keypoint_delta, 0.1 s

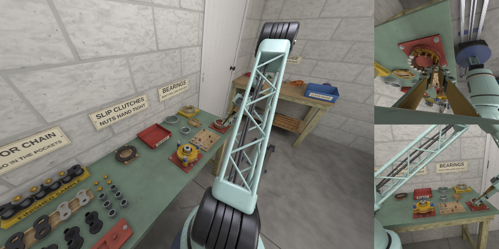R 308 601 804, -57 76 -29, 46 0 -89, 13. Base. Camera 670, 0 61 79, 100 0 0

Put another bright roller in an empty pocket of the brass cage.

R500499500493501513506501487 B500500500
